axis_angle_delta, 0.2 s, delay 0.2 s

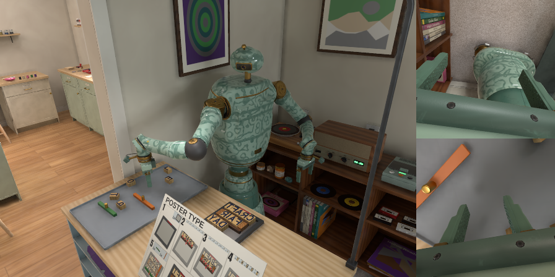R -31 -596 923, 0 2 -100, -92 39 0, 53. L 331 207 762, 0 0 -100, 0 -100 0, 110. Base. Camera 1102 -1137 1711, -70 57 -42, 65 76 -4

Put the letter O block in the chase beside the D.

right position: -7.1 -2.3 -0.1; rotation: 0.00 0.02 -1.00 38.9
left position: 0.0 0.0 0.0
base: 0.0 0.0 0.0
